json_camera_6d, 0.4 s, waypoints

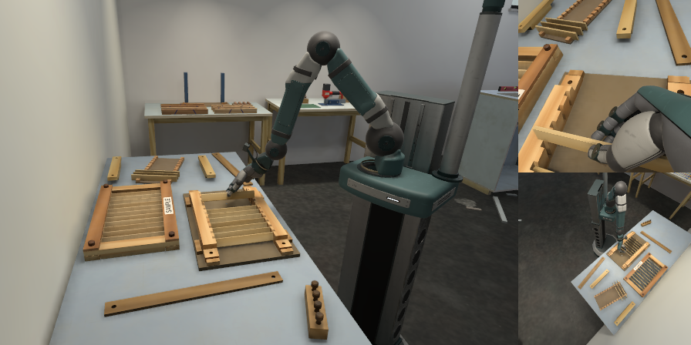R -107 76 1257, -61 76 -22, -24 8 97, 2, tips 15 38 124, 21 54 125, 4 56 125. Base. Camera 617, 5 -93 -37
{"arm": {"position": [-0.107, 0.076, 1.257], "rotation": [-0.751, -0.647, -0.132, -0.242, 0.083, 0.967], "gripper": 0.002, "thumb": [0.015, 0.038, 0.124], "index": [0.021, 0.054, 0.125], "middle": [0.004, 0.056, 0.125]}, "base": [0.000, 0.000, 0.000]}

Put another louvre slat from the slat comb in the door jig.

{"arm": {"position": [-0.103, 0.089, 1.257], "rotation": [-0.751, -0.648, -0.123, -0.238, 0.093, 0.967], "gripper": 0.000, "thumb": [0.016, 0.043, 0.123], "index": [0.021, 0.049, 0.123], "middle": [0.004, 0.053, 0.124]}, "base": [0.000, 0.000, 0.000]}
